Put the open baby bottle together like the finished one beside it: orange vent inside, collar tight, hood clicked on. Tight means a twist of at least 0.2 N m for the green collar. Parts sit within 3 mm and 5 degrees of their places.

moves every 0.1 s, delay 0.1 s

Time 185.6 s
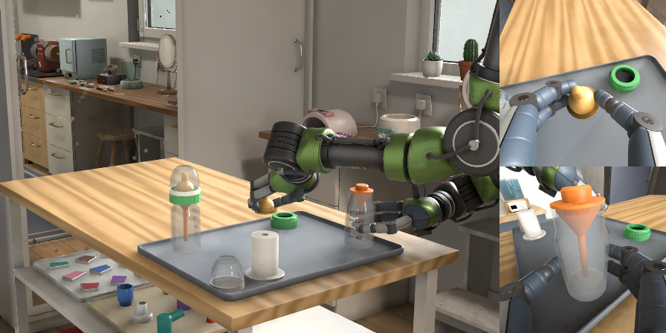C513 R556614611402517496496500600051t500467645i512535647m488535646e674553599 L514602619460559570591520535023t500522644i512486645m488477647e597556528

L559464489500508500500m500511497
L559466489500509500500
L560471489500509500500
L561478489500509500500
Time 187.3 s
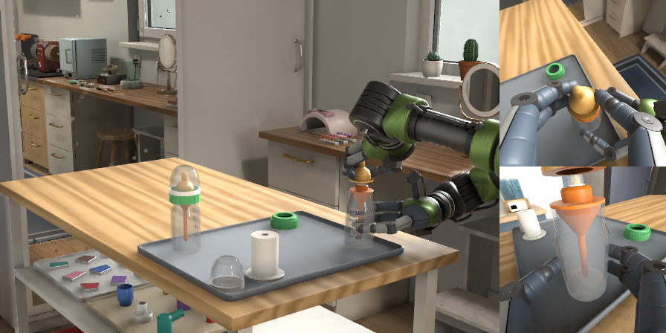C513 R556614611402517496496500600051t500467645i512535647m488535646e673553599 L555587611473558577596522517023t500522645i512486645m488477647e620554507

L503513501i500501500m500509498
L502512501t500496499m500506499
L502510501t500499500i500501500m500502500
Lt500501500i500499500m500499500
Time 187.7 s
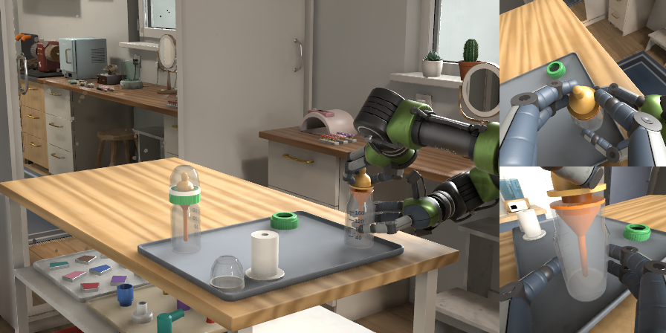C513 R556614611402517496496500600051t500467645i512535647m488535646e673553599 L556591611471558577595526516023t500522645i512486645m488477647e620554507

L502504501t500502500i500498500m500498500
L502503501499500500500t500503500i500496500m500497500
Lt500504500i500495500m500496500
Lt500508500i500488501m500495499
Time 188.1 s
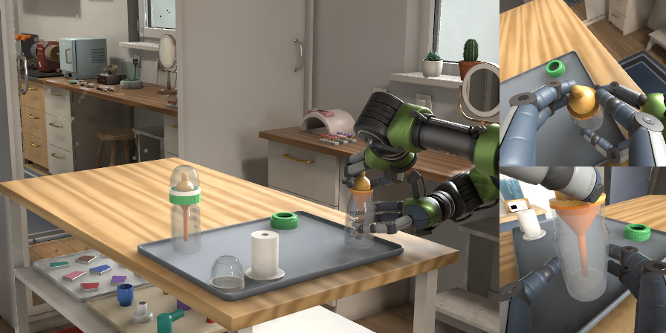C513 R556614611402517496496500600051t500467645i512535647m488535646e673553599 L556592611471557577595526516028t500524645i512484645m488475647e620554507

Lt500508500i500489501
Lt500505500i500491501
L502500502i500493501m500497500
L502496502499499500500t500509500i500487500m500490500
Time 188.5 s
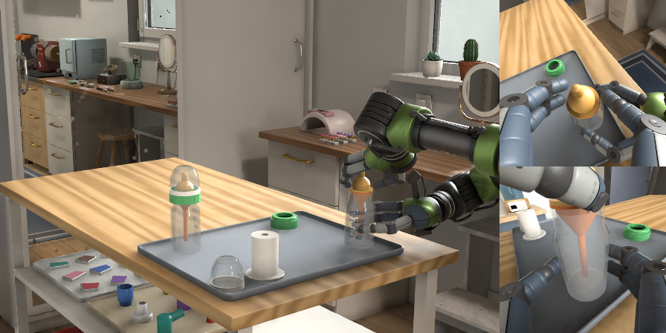C513 R556614611402517496496500600051t500467645i512535647m488535646e673553600 L556592611471558576595526516044t500532645i512472646m488470647e620554507

L500490504499498499500t500512500i500486500m500487500
L494481508497496497500m500490500
L488472514496493495500t500505500
L479463522493489492500
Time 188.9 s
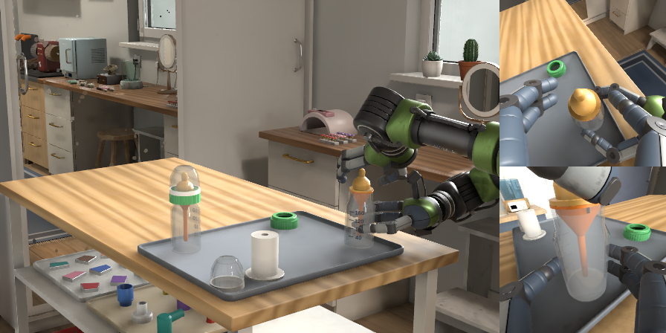C513 R556614611402517496496500600051t500467645i512535647m488535646e673553600 L554588612470559575595524518067t500543645i512459646m488458647e618554509

L472458528491486489500
L467455533489484487500
L464454536488483486500
L463454536487482486500
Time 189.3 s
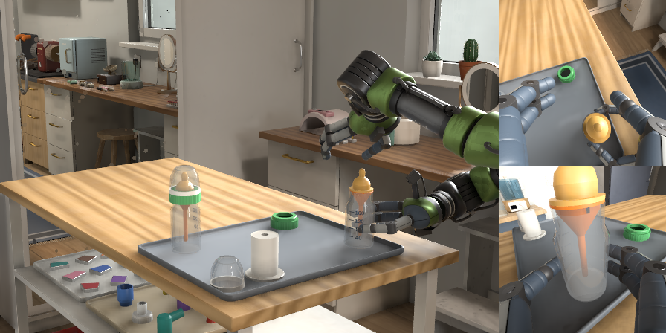C513 R556614611402517496496500600051t500467645i512535647m488535646e673553600 L547577619468568566594517528069t500544645i512458646m488458647e609556518

L463455536487481485500
L466465534488481485500
L469478531488481485500
L474501525488481485500
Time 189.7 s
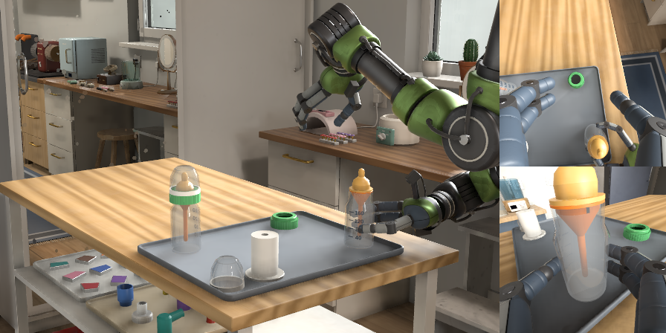C513 R556614611402517496496500600051t500467645i512535647m488535646e674553599 L533563631469582548588506547069t500544645i512458646m488458647e589552542

L479523521488481486500
L484543516488481486500
L487556514488482486500
L489563512488482486500
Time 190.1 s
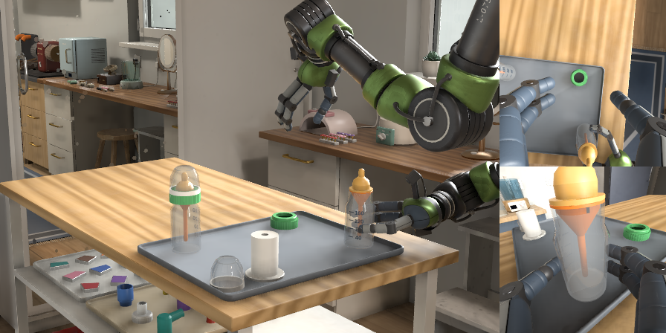C513 R556614611402517496496500600051t500467645i512535647m488535646e674553599 L527568636474591532579500562069t500544645i512458646m488458647e583549549

L490567511488482486500
L490568511488481486500
L490567511489481486500
L490562509489483487500
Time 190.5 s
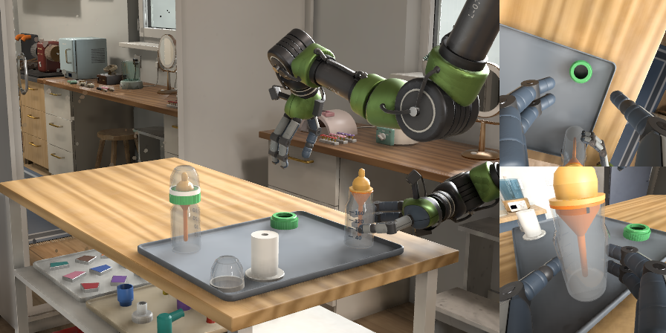C513 R556614611402517496496500600051t500467645i512535647m488535646e674553599 L522591640486598513563498578069t500544645i512458646m488458647e577545557

L491555508491485488500
L494543506493488491500
L497530504495492494500
L499517502497495497500
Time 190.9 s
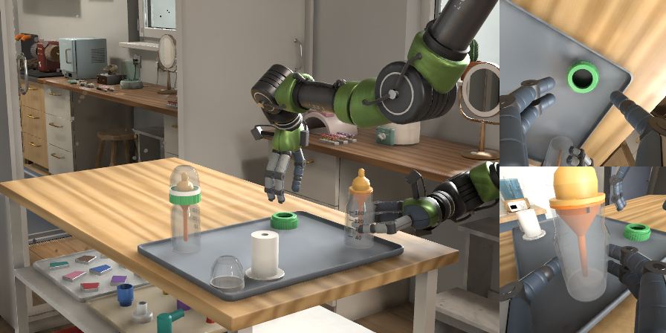C513 R556614611402517496496500600051t500467645i512535647m488535646e674553599 L520607643497600503550499586069t500544645i512458646m488458647e572540563

hold
L501503500
hold
hold
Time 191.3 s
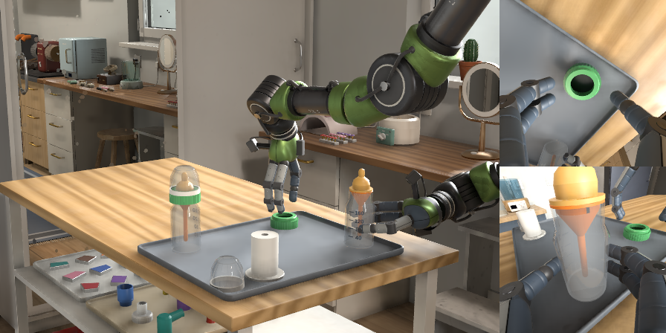C513 R556614611402517496496500600051t500467645i512535647m488535646e674553599 L519611643500600500546500589069t500544645i512458646m488458647e570538565

hold
hold
L502500499
L502499498
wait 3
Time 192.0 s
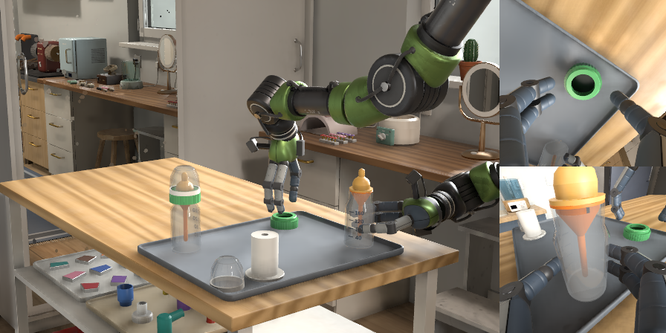C513 R556614611402517496496500600051t500467645i512535647m488535646e674553599 L519611643500600500546500589069t500544645i512458646m488458647e570538565

L502505500
L502510500
L502518500
L502523500
L502523500
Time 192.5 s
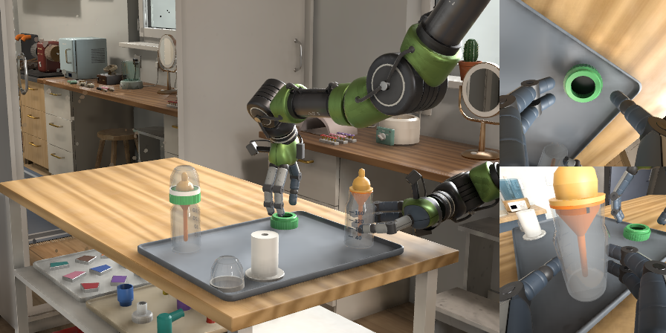C513 R556614611402517496496500600051t500467645i512535647m488535646e674553599 L519614643500600500546500589069t500544645i512458646m488458647e569537566

Rt500530490i500472492m500472492 L503519499t500496500i500504500m500504500
L502513499t500490500i500505500m500510500
Lt500495500i500505500m500505500
Lt500495500i500505500m500505500
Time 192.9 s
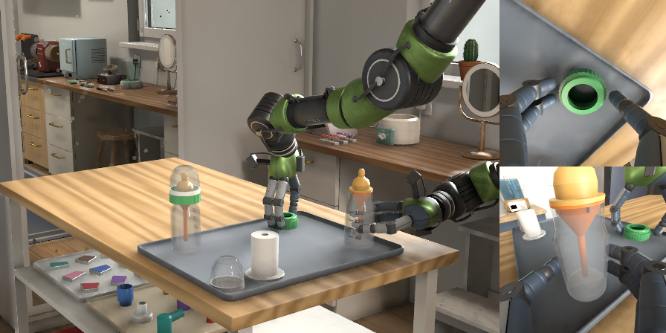C513 R556614611402517496496500600051t500467645i512535646m488535646e674553599 L519620643500600500546500589059t500538646i512461646m488463647e568536567

Lt500496500i500505500m500504500
L503496499500499500500t500499500i500501500m500501500
L504490499500497500500t500495499i500503500m500504499
L507478496500493500500t500490498i500506499m500508499
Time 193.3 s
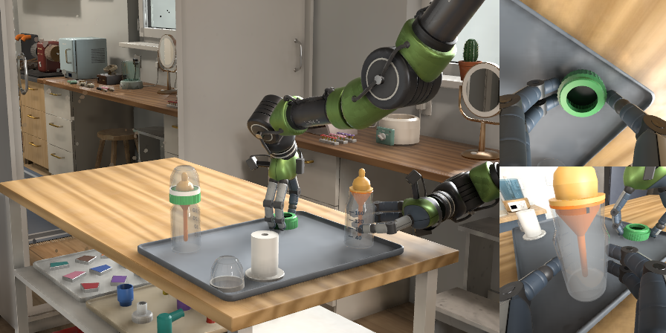C513 R556614611402517496496500600051t500467645i512535646m488535646e674553599 L519620643500600500546500589055t500537646i512464646m488465647e569537567

L511466492499490500500t500486497i500510498m500510498
L517455486499486500500m500510498
L522447482499483500500t500487497i500511498m500512498
L526443478500481500500
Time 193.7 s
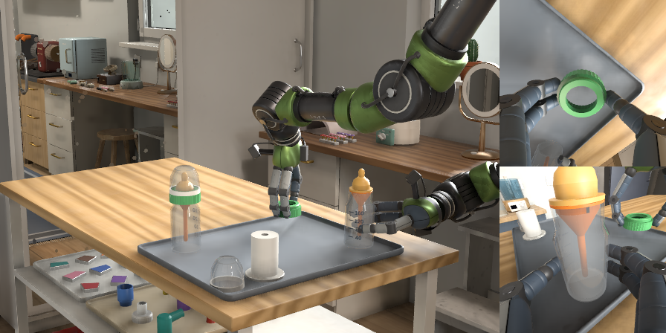C513 R556614611402517496496500600051t500467645i512535646m488535646e674553599 L522610640500600500536500593052t500534645i512465646m488465646e576544559

L528441477500481500500t500487498
L529441476500480500500
L530442476499480500500
L532449474499480499500
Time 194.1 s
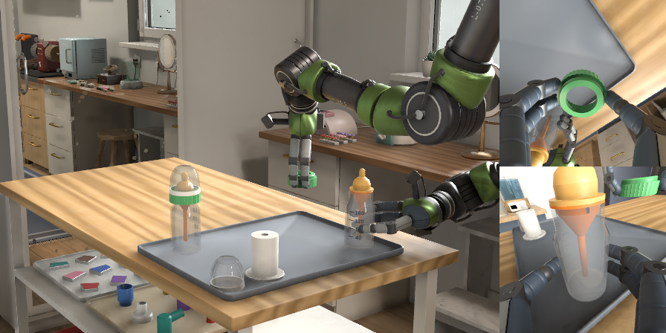C513 R556614611402517496495500600051t500467645i512535646m488535646e674553599 L530591633500600501515499599052t500534645i512465646m488465646e585550550

L535459472499480499500
L540474467499480500500
L544487463499481500500
L545498462499482500500
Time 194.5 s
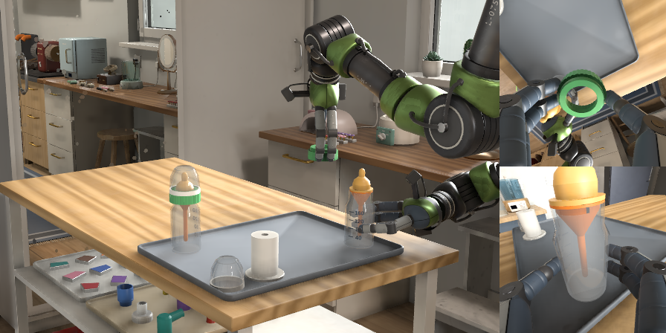C513 R556614611402517496495500600051t500467645i512535646m488535646e674553599 L540579624500600500494500600052t500534645i512465646m488465646e593553541

L542505465500484500500
L534506472500488500500
L524506481500491500500
L515504489
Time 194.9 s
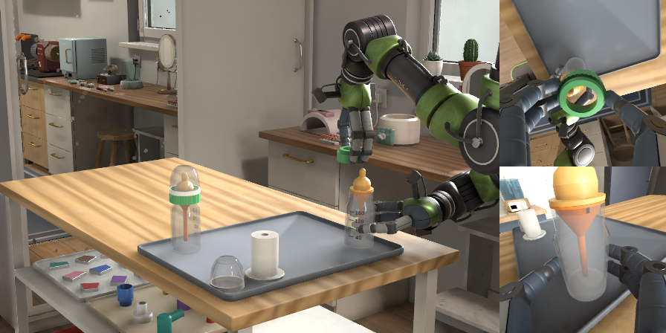C513 R556614611402517496496500600051t500467645i512535646m488535646e673553599 L551579614500600501478499598052t500534645i512465646m488465646e600556531

R501501501
hold
hold
hold
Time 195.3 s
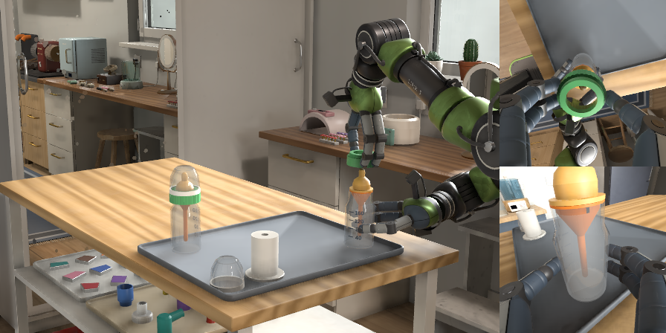C513 R556614611402517496496500600051t500467645i512535646m488535646e673553600 L555580611500600501474499597052t500534645i512465646m488465646e603556527

hold
hold
L502501502
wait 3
L502501501
hold
hold
L501505501499500500500
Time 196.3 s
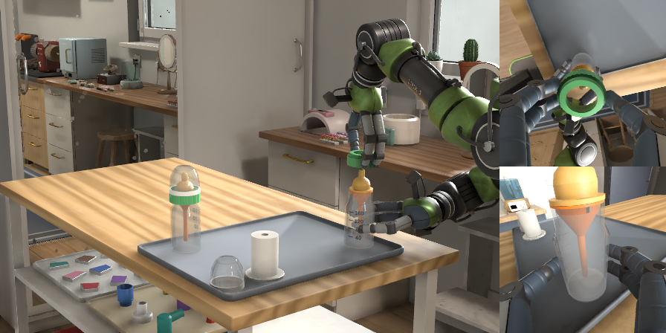C513 R556614611402517496496500600051t500467645i512535646m488535646e673553599 L555580611500600500474500597052t500534645i512465646m488465646e603556527

L501510501
L500521501
L500531500
L501535500
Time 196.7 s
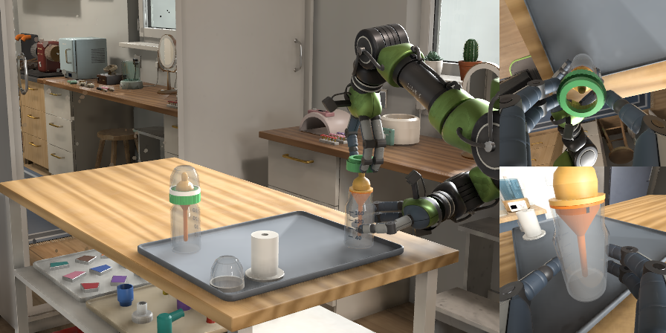C513 R556614611402517496496500600051t500467645i512535646m488535646e673553599 L554584611500600500474500597052t500534645i512465646m488465646e603556527

L502533500
L502525500
L502517501
L502510501
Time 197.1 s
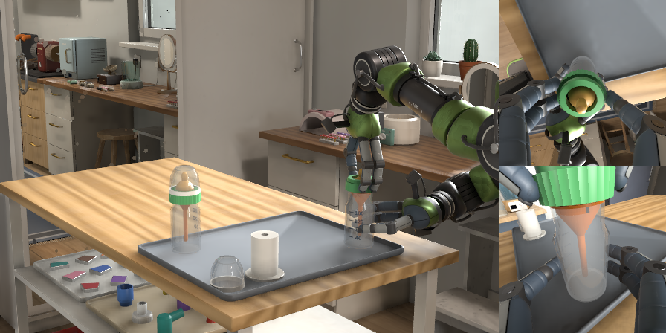C513 R556614611402517496496500600051t500467645i512535646m488535646e673553599 L554594611500600500474500597052t500534645i512465646m488465646e604556524

L502506501500503500500
L502504500500519500500
L501503500499538500500
L501503500499553500500
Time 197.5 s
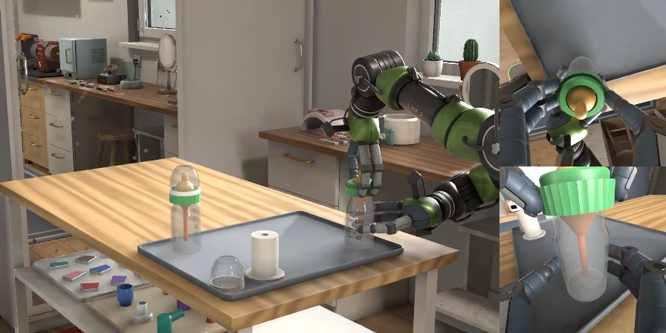C513 R556614611402517496496500600051t500467645i512535646m488535646e673553600 L554594611500600499489501599052t500534645i512465646m488466646e604556525

L501503501500561500500
L501502501501564500500
L501501501501565499500
L501502501500566499500
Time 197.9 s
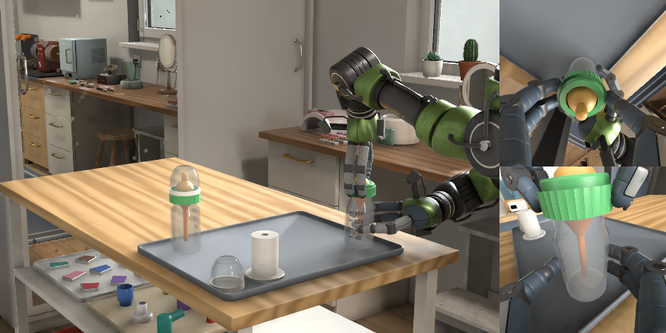C513 R556614611402517496496500600051t500467645i512535646m488535646e673553600 L554595611499600499552501585052t500535645i512466646m488466646e599555531

L501502501500563499500t500490498i500508499m500509499
L501502501500548499500t500497500i500503500m500503500
L501501501500530499500t500501500i500499500m500499500
Lt500502500i500498500m500498500
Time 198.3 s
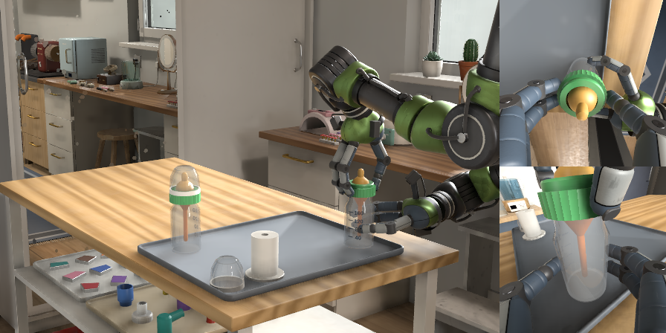C513 R556614611402517496496500600051t500467645i512535646m488535646e673553600 L554595611500600500589500545054t500536645i512465646m488465646e594554538

L501501501499503500500t500503500i500497500m500497500
L501501500499480500500t500503500i500496500m500496500
L502501500500456500500t500503500i500497500
L502501500500437500500
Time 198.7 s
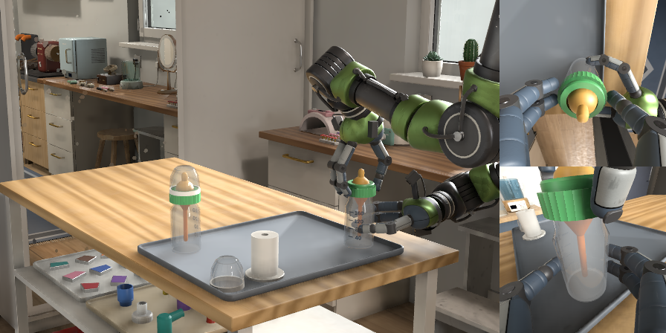C513 R556614611402517496496500600051t500467645i512535646m488535646e673553599 L554595612500600499587501550060t500539645i512462646m488462646e593554539

L503500500500428501500
L502500500500425501500t500501500
L502500501501428501500t500496500i500504500m500504500
L502500501502445501500t500495500i500505500m500505500
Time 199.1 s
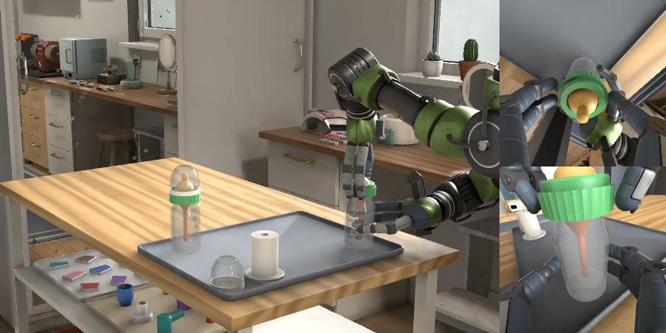C513 R556614611402517496496500600051t500467645i512535646m488535646e673553600 L554595611500600498519502598061t500540645i512461646m488461646e602556527

L503500501502466501500t500495500m500505500
Lt500499500i500500501m500501500
L502501500500498500500t500495500i500503500m500503500
L502501500500521500500t500490498i500507499m500507499
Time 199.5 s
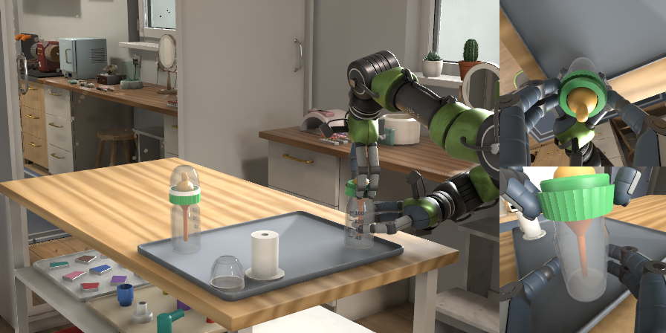C513 R556614611402517496495500600051t500467645i512535646m488535646e673553600 L554595611500600500490500600055t500537645i512464647m488464646e604556524

L502501500499545500500t500487497i500510498m500509498
L502501500500563500500
L502501500500572499500t500486498i500511499m500510499
L501500501500576499500t500486498m500510499
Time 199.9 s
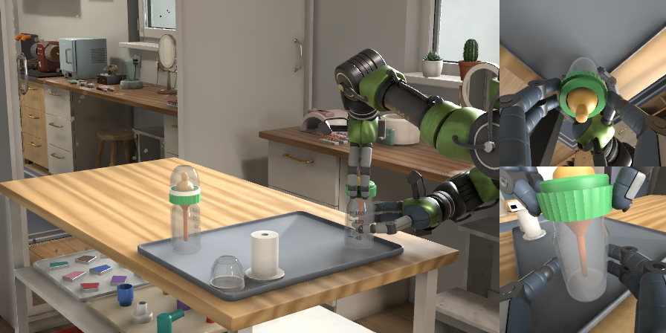C513 R556614611402517496496500600051t500467645i512535646m488535646e673553599 L554595611499600499543502590052t500535645i512466646m488466646e600556529

L501500501500574498500t500490498i500508499m500507499
L501500501500556498500t500496499i500502499m500502499
L502500501500535498500t500501500i500499500m500499500
L502500500500517499500t500502500i500498500m500498500
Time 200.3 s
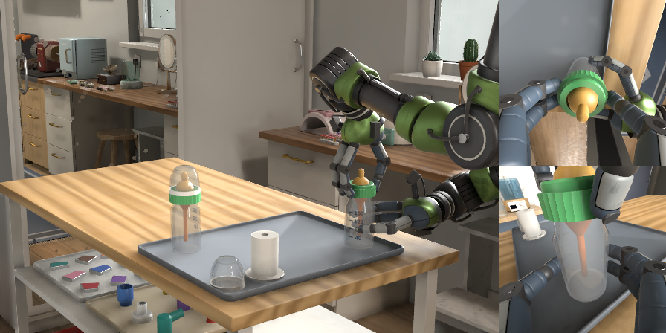C513 R555614611402517496496500600051t500467645i512535646m488535646e673553599 L554595611499600499589501546054t500537645i512465646m488465646e594554538

L502500500500504499500t500503500i500497500m500497500
L502500500500480500500t500503500i500496500m500496500
L501501501500456500500
L501501500500437501500m500497500
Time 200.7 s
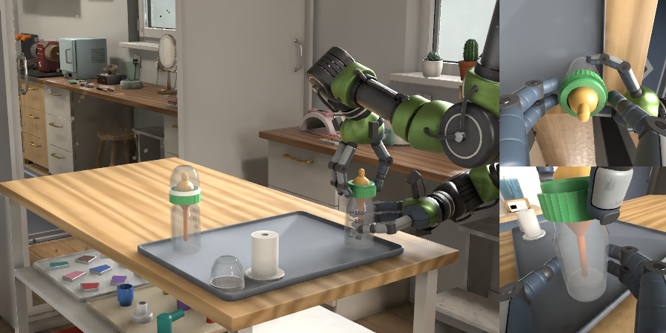C513 R556614611402517496496500600051t500467645i512535646m488535646e673553599 L554595611500600499583500556061t500540645i512462646m488462646e595554536

L502501500500428501500
L502500500500425501500i500499500
L503500501501428501500t500496500i500504500m500504500
L502500502502445501500t500495500i500505500m500505500
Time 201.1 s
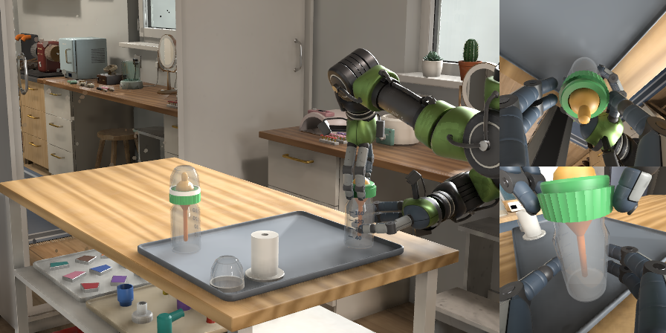C513 R556614611402517496496500600051t500467645i512535646m488535646e673553599 L554595611500600498519502598061t500540645i512461646m488461646e602556527

L502500502502466500500t500500501i500505500
L502500501501484500500t500500501i500501500m500500501
L502500500500497500500t500496500i500502500m500502500
L502501500500521500500t500489498i500507499m500507499
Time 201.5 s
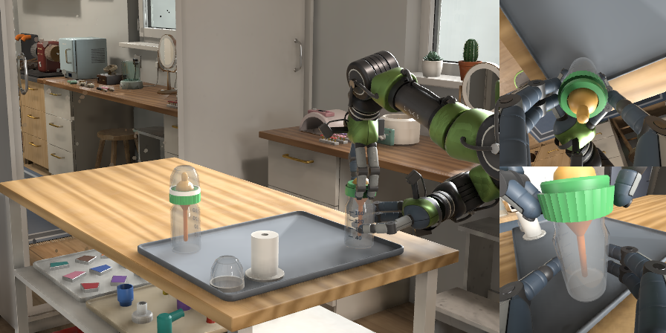C513 R556614611402517496496500600051t500467645i512535646m488535646e673553600 L554595611500600500490500600056t500538646i512465646m488464647e604556524

L502501500499545500500t500485497i500510498m500511498
L502501501500563500500
L502501501500572500500t500486497i500510498m500510498
L501501501501576499500
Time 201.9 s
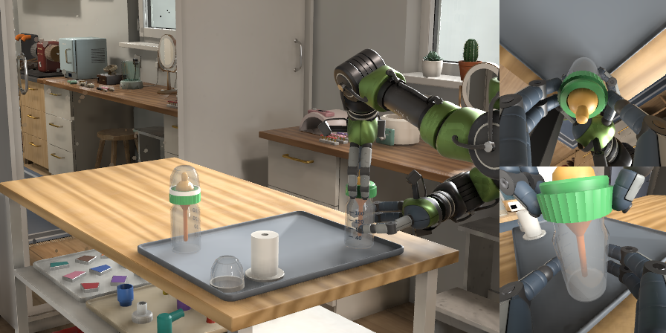C513 R556614611402517496496500600051t500467645i512535646m488535646e673553599 L554596611499600499543502590052t500536645i512467646m488466646e600556529

L501500501501574498500t500489498i500508499m500507499
L502500501500556498500t500497500i500503500m500502500
L502500501500535498500t500501500i500499500m500499500
Lt500502500i500498500m500498500
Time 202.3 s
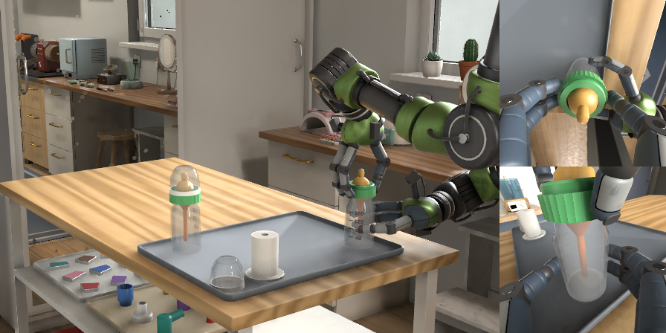C513 R556614611402517496496500600051t500467645i512535646m488535646e673553599 L554596611500600500589501545054t500537645i512466646m488466646e594554538

Lt500503500i500497500m500497500
Lt500504500i500496500m500496500
Lt500503500i500497500
Lt500501500i500497500m500497500
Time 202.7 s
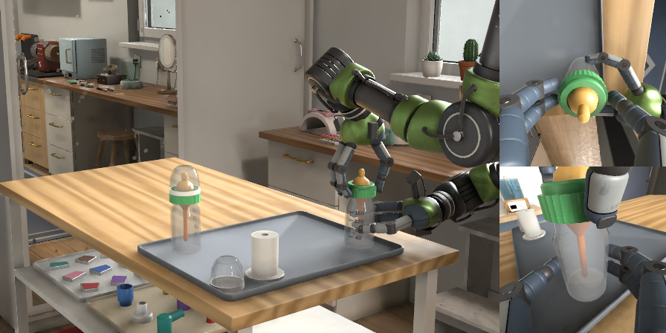C513 R556614611402517496496500600051t500467645i512535646m488535646e673553599 L554596611500600500592500540062t500541645i512462646m488462646e593554539

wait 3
L501500500
hold
hold
L501501500500478501500
L501501500500455501500
L502501500500436501500
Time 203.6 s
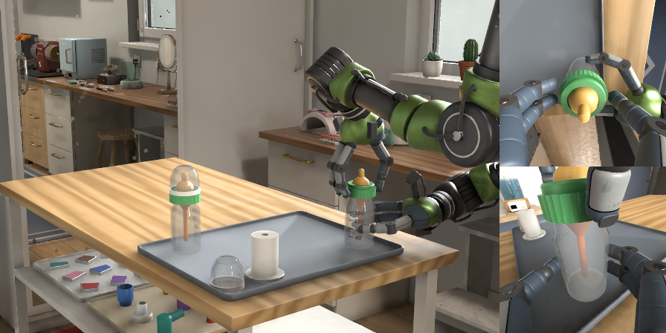C513 R556614611402517496496500600051t500467645i512535646m488535646e673553599 L554595611500600499587500549063t500541645i512461646m488461646e595554536

L502500500500428501500
L502500500500425501500
L502500501501427500500t500496500i500504500m500504500
L503500502502445500500t500495500i500505500m500505500
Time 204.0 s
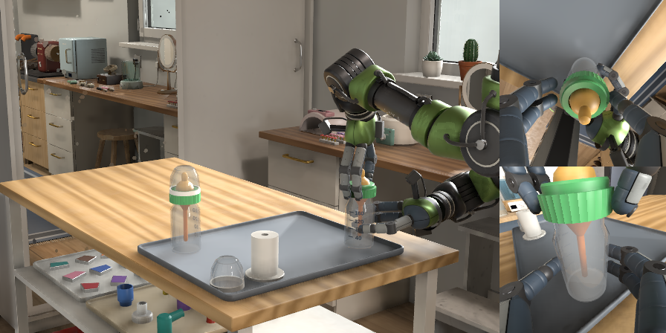C513 R556614611402517496496500600051t500467645i512535646m488535646e673553599 L554596611500600498529502596063t500541645i512461646m488461646e602556527

L503500502502466501500t500500501i500505500
L502500501501484501500t500500501i500500501m500501500
L502501501500497500500t500495500i500502500m500503500
L502501500500521500500t500489498i500506499m500506499
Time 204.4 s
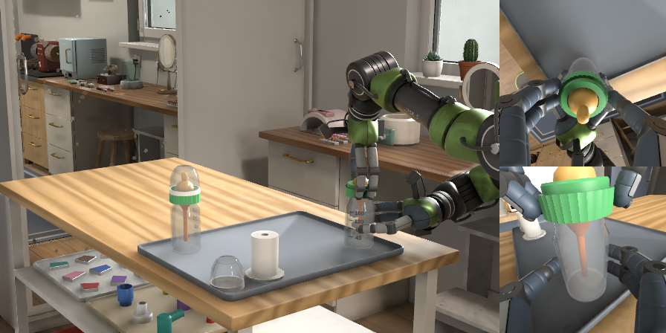C513 R556614611402517496496500600051t500467645i512535646m488535646e673553600 L554595611500600500491500600057t500539646i512465647m488465646e604556524

L502501500499545500500t500485497i500511498m500510499
L502501500500563500500
L501501501500572499500t500486497i500510498m500511498
L501501501501576499500
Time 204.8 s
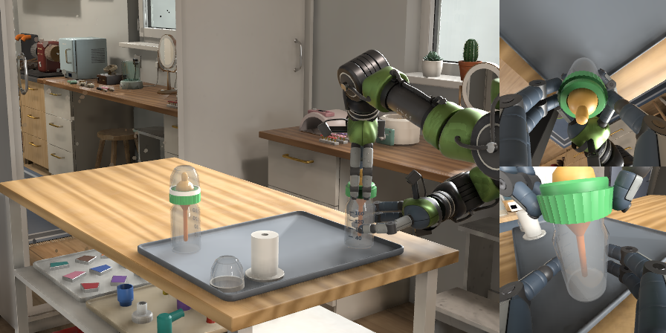C513 R556614611402517496496500600051t500467645i512535646m488535646e673553599 L554596611499600499534502594052t500536645i512467646m488466646e600556529

L501500501501574498500t500489498i500507499m500508499
L502500501500557498500t500496500i500502500m500502500
L502500501500536498500t500501500i500499500m500499500
Lt500502500i500498500m500498500
